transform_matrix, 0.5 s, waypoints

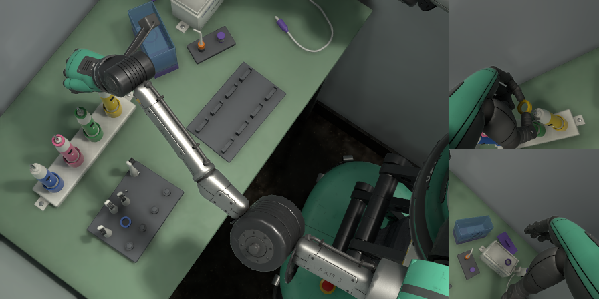R 575 -224 353, 0 0 -100, 100 0 0, 96, tips 15 -12 123, 21 106 124, 4 106 125, -13 107 122, -28 104 102. L 729 50 203, 2 -4 -100, -100 1 -2, 10, tips 18 -29 106, 18 -62 108, 7 -44 69, -10 -41 61, -22 -40 55. Base. Camera 344 348 1309, 9 -24 -97, -91 -42 2
right matrix: -0.001 1.000 -0.002 0.575 1.000 0.001 0.001 -0.224 0.001 -0.002 -1.000 0.353; gripper: 0.096; thumb: 0.015 -0.012 0.123; index: 0.021 0.106 0.124; middle: 0.004 0.106 0.125; ring: -0.013 0.107 0.122; little: -0.028 0.104 0.102
left matrix: -0.007 -1.000 0.023 0.729 -0.999 0.006 -0.038 0.050 0.038 -0.023 -0.999 0.203; gripper: 0.010; thumb: 0.018 -0.029 0.106; index: 0.018 -0.062 0.108; middle: 0.007 -0.044 0.069; ring: -0.010 -0.041 0.061; little: -0.022 -0.040 0.055
base: 0.000 0.000 0.000

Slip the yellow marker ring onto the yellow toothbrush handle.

right matrix: 0.000 1.000 -0.001 0.574 1.000 0.000 0.000 -0.223 0.000 -0.001 -1.000 0.354
left matrix: -0.002 -1.000 0.026 0.730 -0.999 0.001 -0.040 0.051 0.040 -0.027 -0.999 0.200; gripper: 0.007; index: 0.019 -0.060 0.107; middle: 0.007 -0.044 0.068; little: -0.021 -0.040 0.055
